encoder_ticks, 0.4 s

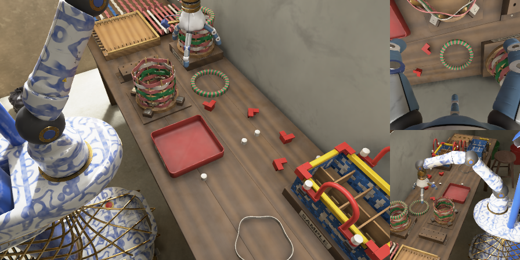R joints -13 34 6 71 -4 73 -29, 587 150 191, 3 0 -100, 68 74 2, 142, tips 0 -96 137, 83 47 138, -83 48 138. Torso joints 476. Base. Camera 195 -593 757, 29 56 -77, 88 -48 -1
1904,2439,2114,2859,2002,2878,1720,142,0,-96,137,83,47,138,-83,48,138,476,0,0,2048

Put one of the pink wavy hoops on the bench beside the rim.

1893,2271,2147,3126,2004,2785,1684,142,0,-96,137,83,48,137,-83,47,138,476,0,0,2048
